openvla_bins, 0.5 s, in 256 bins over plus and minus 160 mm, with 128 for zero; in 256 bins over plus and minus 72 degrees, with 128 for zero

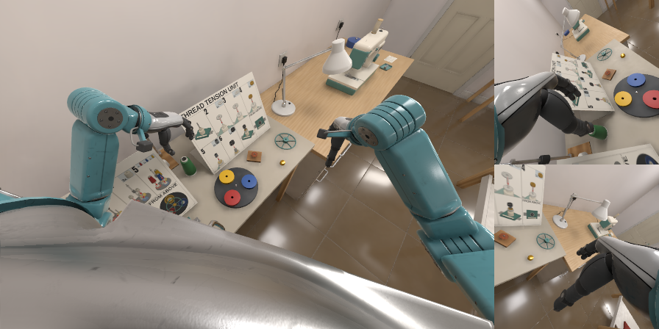R 247 -51 493, 0 54 84, 30 -81 51, 96, tips 15 -12 123, 21 106 124, 4 106 125. L -208 -68 516, 0 52 85, -52 73 -45, 62, tips 15 -7 124, 24 -82 126, 6 -86 125. Base. Head 17 58. Camera 1532, 0 -54 -84

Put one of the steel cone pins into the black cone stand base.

128 128 128 128 128 128 255 128 128 128 128 128 128 128 128 128 38 120 115 128 139 144 82 128 120 128 128 135 128 128 136 128 128 128 128 128 128
